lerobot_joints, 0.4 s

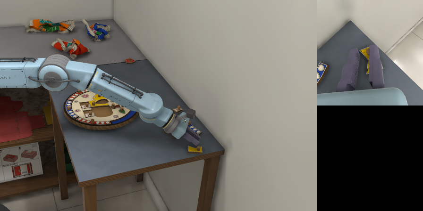R joints 23 78 -2 38 -60 13 -119, 846 -381 46, 69 -49 -52, -58 -81 0, 18. Torso joints 495. Base. Camera 292 -1278 831, 35 77 -53, 92 -38 6
{"j1.pos": 23.2, "j2.pos": 77.8, "j3.pos": -1.6, "j4.pos": 38.4, "j5.pos": -60.0, "j6.pos": 12.9, "j7.pos": -119.3, "grip.pos": 24, "t1.pos": 495.3, "forward.pos": 0.0, "left.pos": 0.0, "turn_left.pos": 0.0}

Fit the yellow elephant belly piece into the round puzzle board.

{"j1.pos": 24.5, "j2.pos": 81.8, "j3.pos": 2.4, "j4.pos": 32.5, "j5.pos": -59.8, "j6.pos": 15.3, "j7.pos": -124.5, "grip.pos": 24, "t1.pos": 495.2, "forward.pos": 0.0, "left.pos": 0.0, "turn_left.pos": 0.0}
